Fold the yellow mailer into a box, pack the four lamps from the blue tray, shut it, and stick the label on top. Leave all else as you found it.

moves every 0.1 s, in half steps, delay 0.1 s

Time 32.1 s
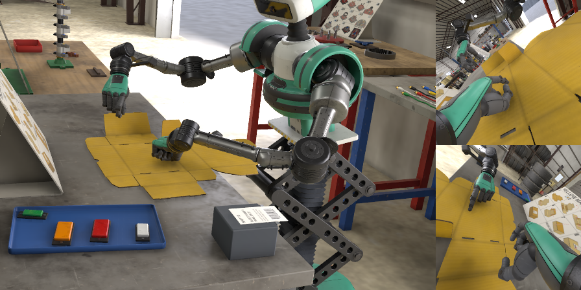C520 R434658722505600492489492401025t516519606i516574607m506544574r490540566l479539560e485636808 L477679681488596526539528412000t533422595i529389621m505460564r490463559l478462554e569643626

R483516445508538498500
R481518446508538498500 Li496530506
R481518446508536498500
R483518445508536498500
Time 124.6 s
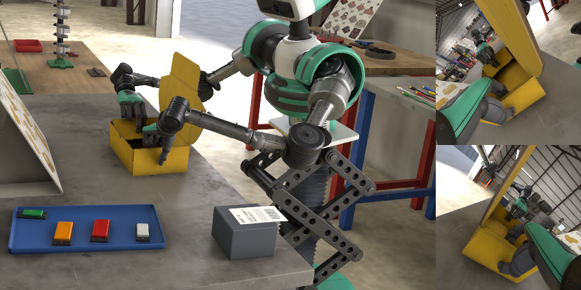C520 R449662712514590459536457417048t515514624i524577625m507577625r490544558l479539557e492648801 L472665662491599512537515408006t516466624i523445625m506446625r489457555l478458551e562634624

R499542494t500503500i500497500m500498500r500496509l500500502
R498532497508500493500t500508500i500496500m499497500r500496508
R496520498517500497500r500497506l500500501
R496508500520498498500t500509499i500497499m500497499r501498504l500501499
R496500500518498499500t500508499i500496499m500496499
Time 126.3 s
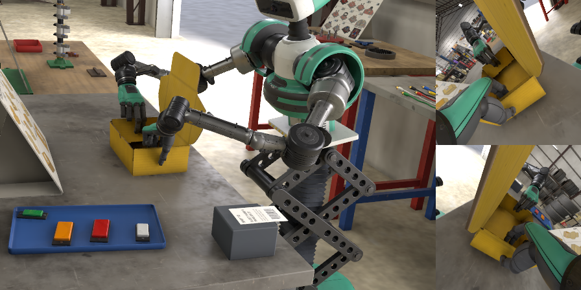C520 R448661716506599488538486408032t515526624i523573625m506573625r490540563l479540557e487640800 L472665662491599512537515408005t516466624i523445625m506446625r489457555l478458551e562634623

hold
Rt500502499i500495499m500494499
Ri500496500
R500502500t500502500i500496500
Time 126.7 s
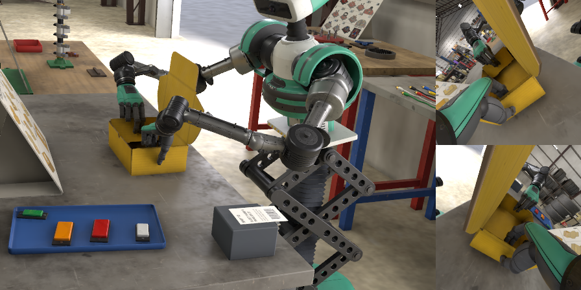C520 R447662716506599488538486408028t516527623i523570625m506571625r490540563l479540557e486640800 L471665662490599512536515408005t516464624i523444625m506444625r489457556l478458551e562634623

hold
Rt500502500i500496499m500496499
Rt500503500 L502512499501500497500t501484494i499507497m499508495
R502500503498500501500 L505530497502498492500t503472488i498513495m499514492r500501501l501500501
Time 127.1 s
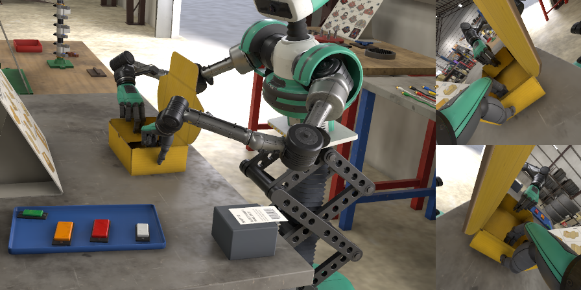C520 R447662716506599488538486408026t516528623i524569625m506569625r490540563l479540557e486640800 L471665662490599512536515408005t516464624i523444625m506444625r489457556l478458551e562634623

R503500505m500496500 L509544495502498487500t505463481i497518492m499518489
R502502503t501504499i500496500r500501499 L509546495t505463480i497516492r500501501l501500500
Rt501504499i500495500m500495499 Lt505462480i497517492
L509546495503500489500
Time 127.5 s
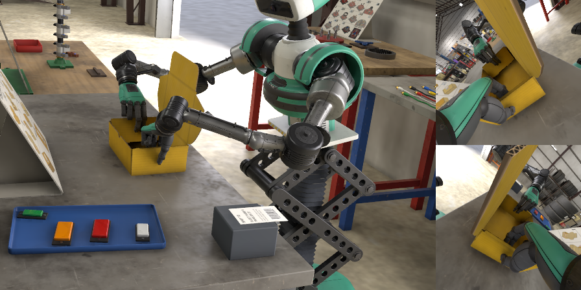C520 R448661717505599487538486409023t515530623i524568625m506568625r490541563l479540557e487640801 L471665662491599512537515408003t515463624i521445624m505445625r489456555l478458551e562634624

Rt500504499i499495499m500494498l500500499 Lm500518490
Rt500506499i499495499
Rt501507499i499494499m500494499
R496502498r500500499
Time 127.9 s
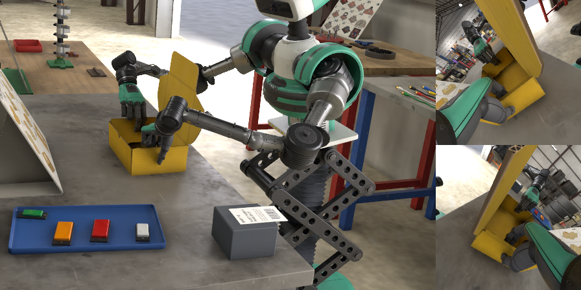C520 R448661717505599487538486409019t515532623i523566625m507566625r490541562l479540556e487641801 L471665662492599513537515408003t515463624i519445624m505445625r489456555l478458551e562634624

R496500498t500503499i500498499m500498499
R496498498t500499500i500501500m500501500r500500501
R496496498t500498500i500502500m500502500r500500501
R496496498t500497500i500502500m500502500
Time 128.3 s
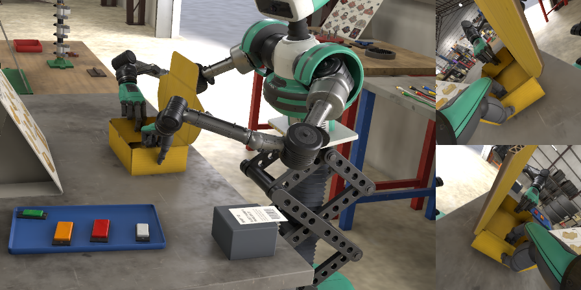C520 R448661717505599487538486409021t515531623i524567625m507567625r490541562l479540556e487640801 L471665662492599513537515408003t515463624i519445624m505445625r489456555l478458551e562634624

R498498497t500497500i500502500m500502500
R498500497t500496500i500503500m500503499
Rt500494500i500504499m500504499r500500502l500500502
Rt500498501i500500499m500499500
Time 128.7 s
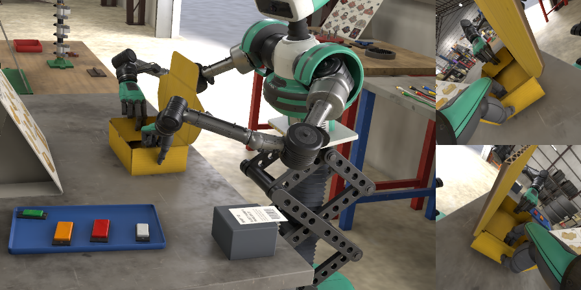C520 R448660717505599487538486409029t515527623i524571626m507572625r490541563l479540556e487640801 L471665662492599513537515408003t515463624i519445624m505445625r489456555l478458551e562634624

Ri500498500m499497500
Ri500496500
Rm499496499
Ri500497500m500496499
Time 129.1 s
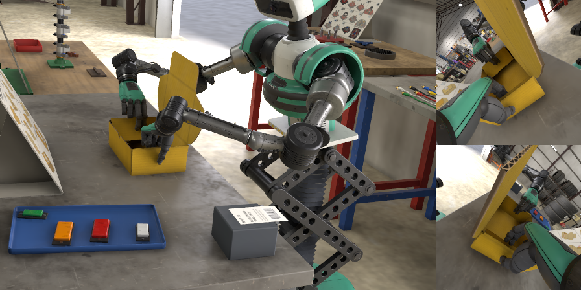C520 R448660717506599487538486409030t515526624i524571625m506571625r490541564l478539558e487640801 L471665662492599513537515408003t515463624i519445624m505445625r489456555l478458551e562634624

Ri500497500
Ri500497500m500496500
Ri500497500
Rm500496499
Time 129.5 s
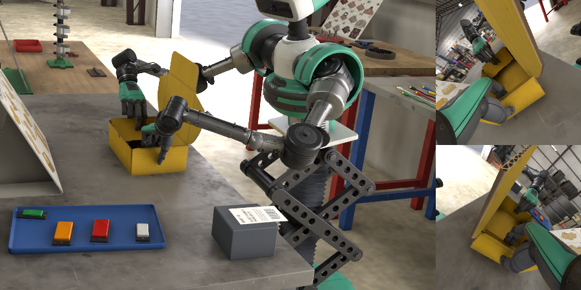C520 R448660717506599487538486409029t515526624i524570626m506570626r490541564l478539558e487640801 L471665662492599513537515408003t515463624i519445624m505445625r489456555l478458551e562634624

Rm500497499r500499502l501500502
R495504499493500497500i500497499m500496499l501500501
R495504499483500491500
R496506500477500488500i500497499m500496499
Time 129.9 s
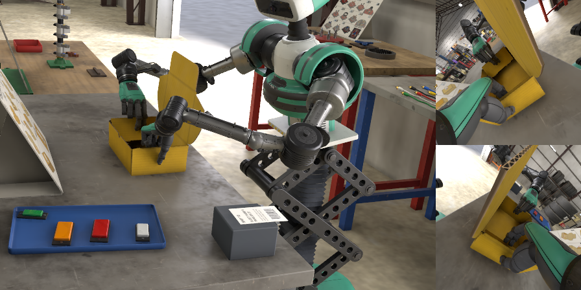C520 R448660716507598483538482409028t515526624i524569625m506569625r490540566l479539559e488642802 L471665662492599513537515408003t515463624i519445624m505445625r489456555l478458551e562634624

R495506499475500489500i499497500
R495506499475500489500
R496506498475500489500m500497499
R497512495481500492500
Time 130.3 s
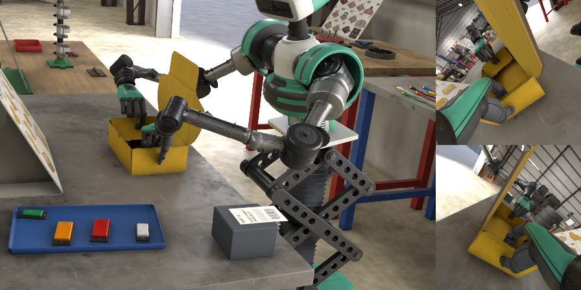C520 R449660716515593465536462415028t515525625i523567626m506567625r490540566l479539559e491646803 L471665662492599513537515408003t515463624i519445624m505445625r489456555l478458551e562634624

R497520495
R498526492m500498500
R498528492m500499500
R499530494t500503499i500499499l500500501
